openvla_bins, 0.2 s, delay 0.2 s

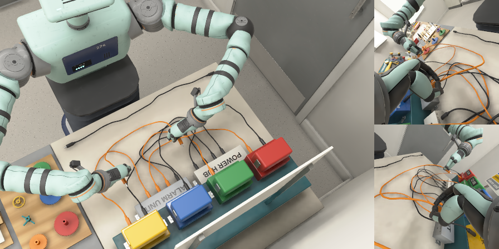R -208 161 1192, -3 28 96, 89 -43 15, 0, tips 14 32 90, 16 44 92, 5 38 53. L -32 42 1246, -8 42 91, 85 -45 28, 0, tips 13 -32 90, 16 -44 92, 6 -37 53. Base. Camera 1290, 8 -41 -91

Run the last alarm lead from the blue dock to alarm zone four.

129 144 152 128 128 128 0 128 128 128 128 128 128 128 128 128 128 128 128 128 128 128 0 128 128 128 128 128 128 128 128 128 128 128 128
